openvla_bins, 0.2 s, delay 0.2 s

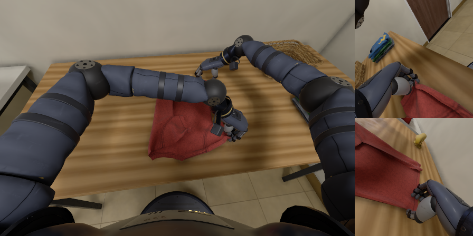R 135 -179 705, -5 56 83, -96 -27 12, 36, tips 15 21 124, 21 72 125, 4 73 125, -13 73 122, -28 74 110. L 191 69 534, -3 57 82, -99 -14 6, 0, tips 14 -59 116, 25 -55 125, 3 -51 123, -13 -50 122, -28 -51 109. Base. Head 0 55. Camera 492, 0 -57 -82

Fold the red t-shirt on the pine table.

128 129 130 128 128 128 98 128 128 128 128 128 128 128 128 128 128 128 128 128 128 128 128 128 128 128 128 128 0 128 128 128 128 128 128 128 128 128 128 128 128 128 128 128 128 128 128 128 128
